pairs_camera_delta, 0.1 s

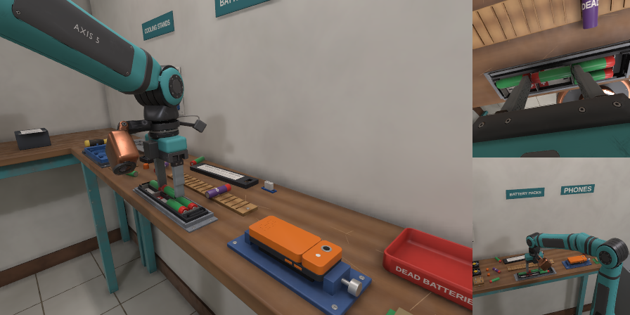R -153 67 619, 4 96 28, 66 19 -73, 74. Camera 271, -4 -96 -28

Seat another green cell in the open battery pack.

position x=+0 y=+0 z=+0 rotation rx=+0.2 ry=-0.1 rz=+0.2 grip=+5
